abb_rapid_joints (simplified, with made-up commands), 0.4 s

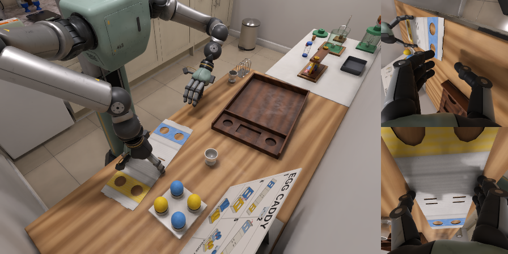R joints -48 127 28 117 -49 18 -40, 450 -313 899, -4 16 -99, -99 -10 2, 122, tips 0 -71 145, 23 71 146, 0 69 147, -23 69 147. L joints 49 47 -51 123 -64 -1 66, 442 14 952, 6 -75 -66, -5 66 -75, 40, tips 0 30 145, 23 -28 147, 0 -28 147, -23 -28 147. Torso joints 709. Base. Camera 845 -617 1579, -38 58 -72, 83 55 0
T_ROB_R: MoveAbsJ [-47.5,127.5,27.6,116.8,-49.4,17.7,-40.3], v10, fine, tool0;
T_ROB_R: g_MoveTo 122.2;
T_ROB_R: Set_thumb [0.0,-71.0,144.9];
T_ROB_R: Set_index [23.0,71.1,146.3];
T_ROB_R: Set_middle [0.0,68.9,146.6];
T_ROB_R: Set_ring [-23.0,68.9,146.6];
T_ROB_L: MoveAbsJ [49.5,47.0,-50.7,123.3,-64.5,-1.1,66.4], v10, fine, tool0;
T_ROB_L: g_MoveTo 39.8;
T_ROB_L: Set_thumb [0.0,29.6,144.9];
T_ROB_L: Set_index [23.0,-28.0,146.6];
T_ROB_L: Set_middle [0.0,-28.0,146.6];
T_ROB_L: Set_ring [-23.0,-28.0,146.6];
Set_torso [708.6];
Set_base [0.0,0.0,0.0];

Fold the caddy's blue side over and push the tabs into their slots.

T_ROB_R: MoveAbsJ [-54.2,135.8,36.1,119.0,-46.2,15.2,-27.6], v200, fine, tool0;
T_ROB_R: g_MoveTo 122.3;
T_ROB_R: Set_thumb [0.0,-71.4,144.9];
T_ROB_R: Set_index [23.0,65.3,148.2];
T_ROB_R: Set_middle [0.0,69.0,146.5];
T_ROB_R: Set_ring [-23.0,69.0,146.5];
T_ROB_L: MoveAbsJ [49.5,47.0,-50.7,123.3,-64.5,-1.0,66.5], v10, fine, tool0;
T_ROB_L: g_MoveTo 39.9;
T_ROB_L: Set_thumb [0.0,29.6,145.0];
T_ROB_L: Set_index [23.0,-28.1,146.6];
T_ROB_L: Set_middle [0.0,-28.1,146.6];
T_ROB_L: Set_ring [-23.0,-28.1,146.6];
Set_base [0.0,0.1,0.0];
